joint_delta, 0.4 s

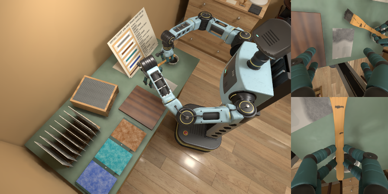R joints 85 36 -84 91 -92 100 -82, 486 -161 906, -11 -7 -99, 73 -68 -3, 11, tips 18 -13 131, 19 14 131, -19 15 130, -19 -13 130. L joints 81 23 -58 71 91 -105 120, 537 81 1011, -11 -33 -94, -30 -89 34, 100, tips 19 58 131, 19 -58 131, -19 -59 131, -19 58 131. Torso joints 643. Base. Camera 475 648 1853, 8 -45 -89, -97 -25 4

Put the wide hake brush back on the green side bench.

R501489483333445447120489t500524488i500464478m501466478r501537473 L500500500500500500500501t500500500i500500500m500500500r500500500 B500500500
